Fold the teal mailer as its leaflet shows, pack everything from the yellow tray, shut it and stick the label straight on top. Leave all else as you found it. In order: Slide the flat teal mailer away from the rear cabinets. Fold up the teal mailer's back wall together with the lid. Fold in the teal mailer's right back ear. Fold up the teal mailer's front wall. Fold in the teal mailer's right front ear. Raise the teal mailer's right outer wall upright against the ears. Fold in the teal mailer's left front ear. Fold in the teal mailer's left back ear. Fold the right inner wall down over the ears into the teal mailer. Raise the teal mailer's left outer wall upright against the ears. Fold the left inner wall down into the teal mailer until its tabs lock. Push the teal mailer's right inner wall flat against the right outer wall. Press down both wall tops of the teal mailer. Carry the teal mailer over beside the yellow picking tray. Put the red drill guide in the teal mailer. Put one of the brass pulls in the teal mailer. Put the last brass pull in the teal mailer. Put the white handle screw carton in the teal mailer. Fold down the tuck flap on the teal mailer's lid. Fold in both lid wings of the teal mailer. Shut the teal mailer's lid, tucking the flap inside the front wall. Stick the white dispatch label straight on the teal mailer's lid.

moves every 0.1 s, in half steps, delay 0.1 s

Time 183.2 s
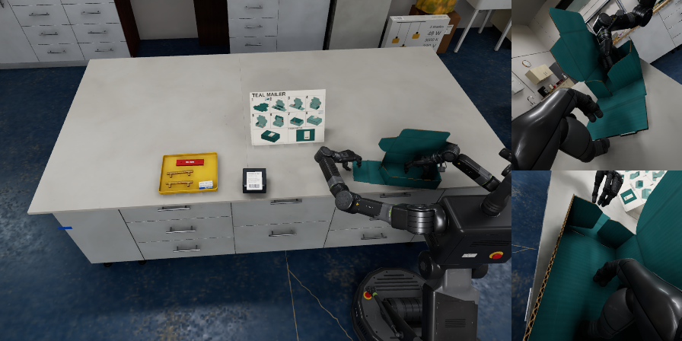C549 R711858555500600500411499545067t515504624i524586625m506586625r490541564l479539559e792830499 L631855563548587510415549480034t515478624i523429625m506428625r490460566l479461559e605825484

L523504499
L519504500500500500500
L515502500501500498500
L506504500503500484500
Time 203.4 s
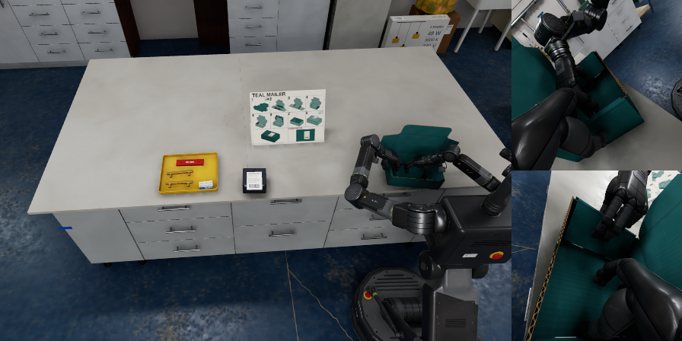C549 R711858555499600501411499545066t514504624i523584625m507586625r490541565l478539559e792830499 L675850555520598498403520513028t515468623i524425625m506425625r490459562l479460556e617825493

L515518500t502484495i499509499m500509498r500500502l500500502
L513518500t504468486i498516497m500516495r500499500l500499499
L508514500t505462481i498519496m499518494r500499498l501499497
L508508500t505461480r500499498
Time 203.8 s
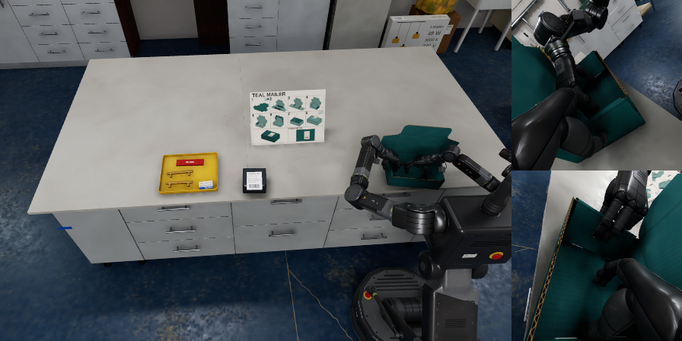C549 R711858555499600501411499545066t513503624i523584625m506585625r490541565l478539559e792830499 L676850555520598500403520512020t515468623i523433624m506434623r490458561l478460557e617826493

L506506500t505462482i499511497m499510497r500499498l501499498
L506504502m500508497r500499498l500500498
L504502501r500499498l500500498
L502502501i499510496r500500498l500500498
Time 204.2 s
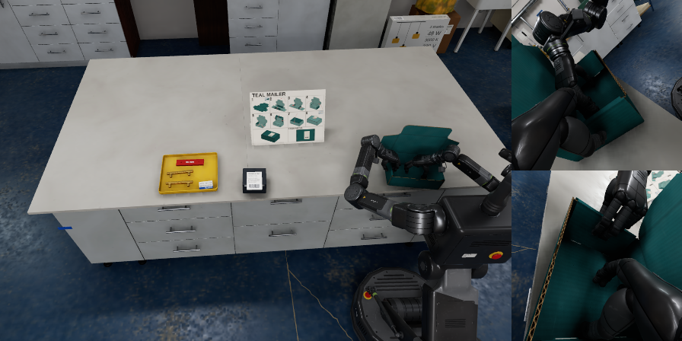C549 R711858555499600501411499545066t513503624i523583625m506585625r490541565l478539559e792830499 L675850555519598499403519512014t515466623i522437624m506437622r490457559l479459554e617825493

L501502503r500500498l500499498
L499502502t505466482i499511496m500510496l500499498
Lr500500498
L499502502
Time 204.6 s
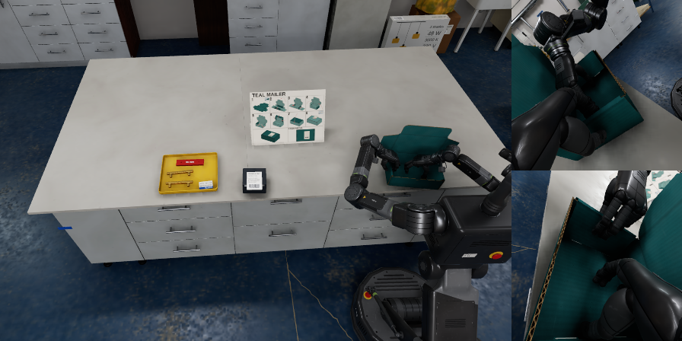C549 R711858555499600501411499545066t513503624i523584625m507585625r490541565l478539559e792830499 L675850555519598498403519512013t516464623i522436624m506436623r490456557l478459552e617825493

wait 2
L504502501t502481492i500507498m500506498
L506502500t500496500i501498501m500498502r500504509l501502508
L508502500t502481493i500505499m500506499r500504507l501502506
L506500500t504466484i499513496m499513496r500502503l501501503
Lt505461479i498516494m499516493r500499498l500499498
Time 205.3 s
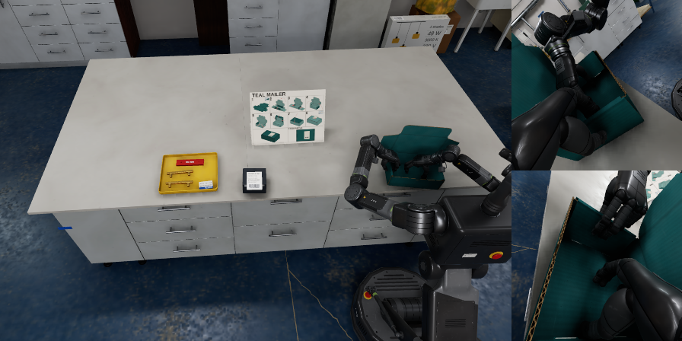C549 R711858555499600501411499545066t514503624i523584625m507585625r490541565l478539559e792830499 L675850555520598498403520512016t515465624i523435624m506435624r490460562l479461557e617825493

L504500501t505461479i498516495m499516493l501499498
L502500501r500499497l501499498
L499500502t506461479l500499498
Li498516494r500499497l500500498
L499502502t506462479l500500498
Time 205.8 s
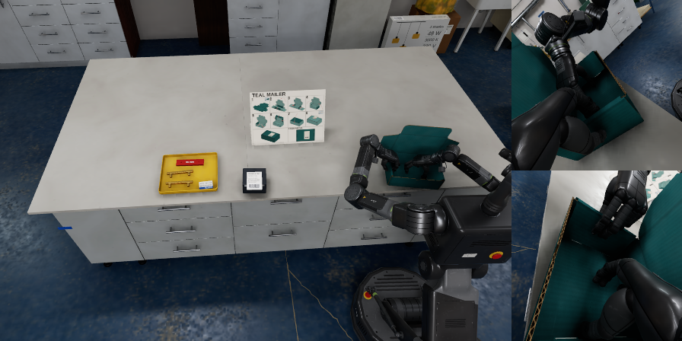C549 R711858555499600501411499545066t514503624i523584625m507585625r490541565l478539559e792830499 L675850555520598498403520512013t515464624i523436625m506436624r490458559l479459554e617825493

hold
hold
Lm499517492r500499499l500499499
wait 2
L497502503498500485500
L493502502495500469500
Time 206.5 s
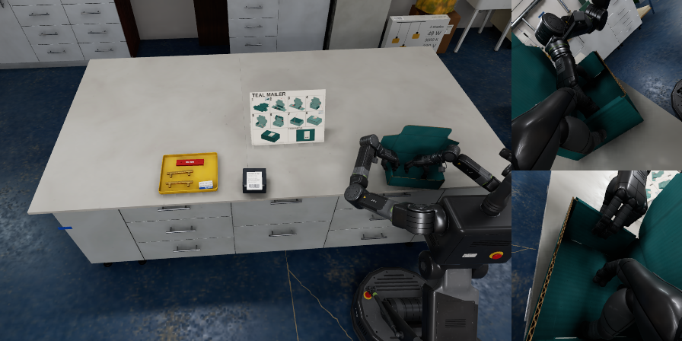C549 R711858555499600501411499545066t514503624i523584625m507585625r490541565l478539559e792830499 L675850555521598498403521512013t515463624i523436625m506436624r490457556l478458551e617825493

L491502503494500458500
L491502503495500461500
L493502502496500474500
Lt506464480i498519493m499519490
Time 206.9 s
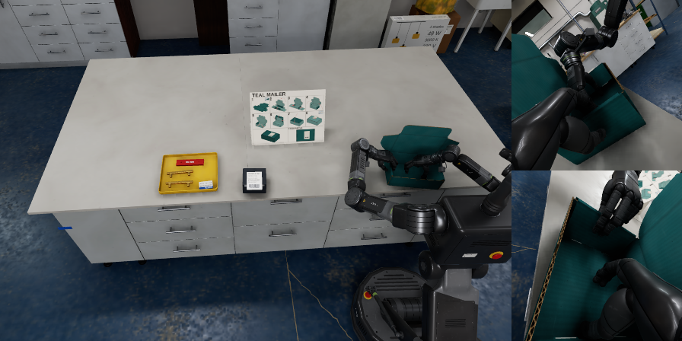C549 R711858555499600501411499545066t514503624i523584625m507585625r490541565l478539559e792830499 L674850555544590495411544512012t515462623i523435625m506435625r490456557l478458551e618829491

hold
L499500502499498497500
hold
hold
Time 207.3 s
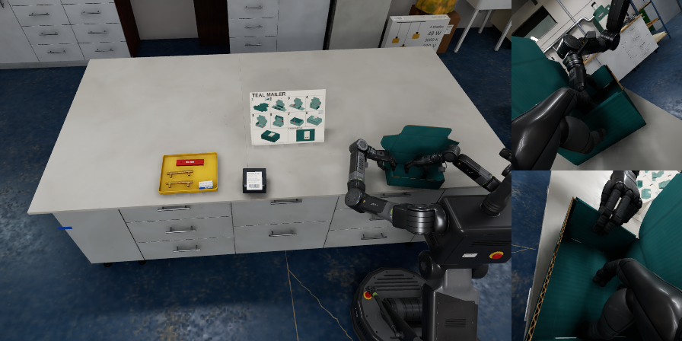C549 R711858555499600501411499545066t514503624i523584625m507585625r490541565l478539559e792830499 L674850555545589495412546512012t516462623i523435625m507435625r490456557l478458551e618830490

hold
hold
L508502500498500512500t504473487i499514495m499515492
L515506498502500528500t501490497i500505499m500505498r500500499
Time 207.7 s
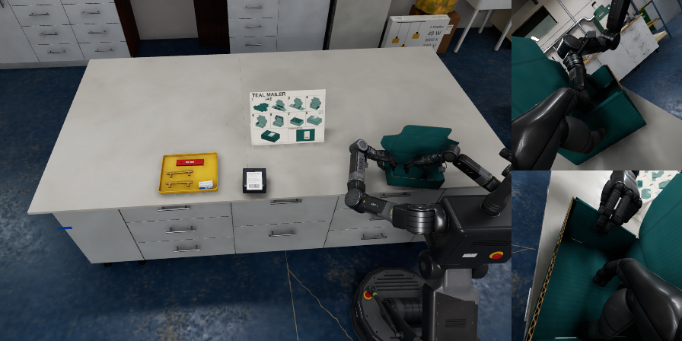C549 R711858555499600501411499545066t514503624i523584625m507585625r490541565l478539559e792830499 L674850555545589496412545512012t516461623i523435625m507435625r490456557l478458551e618830490

L516510497503500539500t500501500i500499500m500499500r500500501
L513516498502500540500t500496499i500502499m499503499r500503510l501503508
L509516499500500540500t502479492i499509498m499510497r500503508l501502507
L506516500499500535500t505464483i498517495m499517493r500501503l500501503
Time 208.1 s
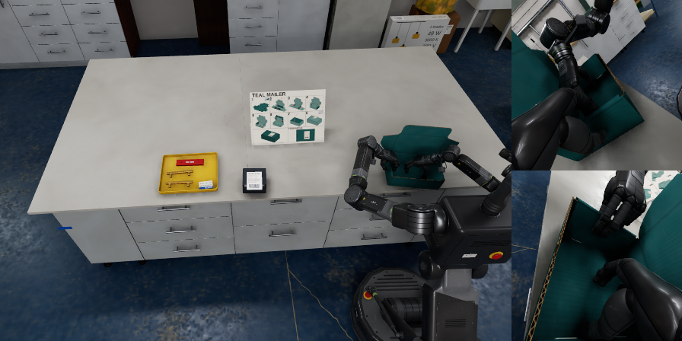C549 R711858555499600501411499545066t513503624i523584625m506585625r490541565l478539559e792830499 L675850555522597499403522512014t515464624i523435625m507435625r490459560l479460555e617827492

L504514499499500525500t506461478i498519493m499519491r499499499l500499498
L502512501r500499498
L498510499r500499497l501499498
Lt506461478i497517494m498517493l501499498
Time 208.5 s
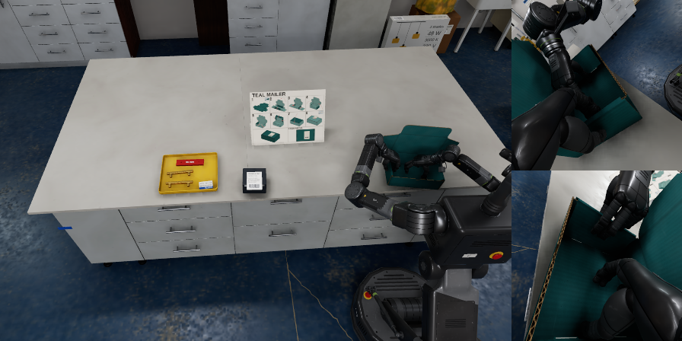C549 R711858555499600501411499545066t513503624i523584625m507585625r490541565l478539559e792830499 L675850555509600500401509512011t516463624i524437625m507437624r490459559l478460555e617824494

L498508499l500499498
Lr499499498l500500498
hold
Ll500499498
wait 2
L502502501498500493500t503479491i499509497m500509497e497500497
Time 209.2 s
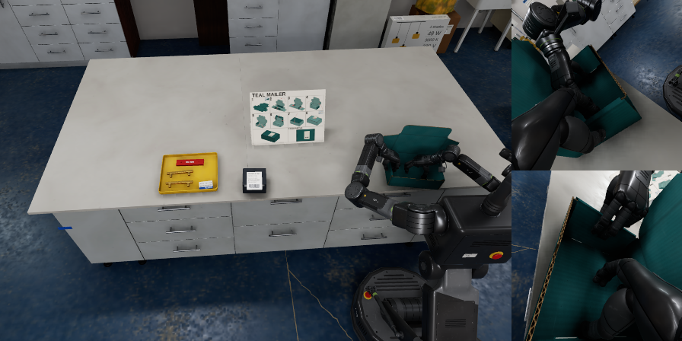C549 R711858555499600501411499545066t514503624i523584625m507585625r490541565l478539559e792830499 L675850555509600500401509512011t515462624i523436625m505436624r490457556l478458551e617824494

L506496500497500484500t501500500i500501500m500501500l500501501e497504495
L508494500496500478500t500501500i500499500m500499500
L510494501496500478500t500500499i500498500m500498500
L508496500498500479500t500499499i500497500m500497500
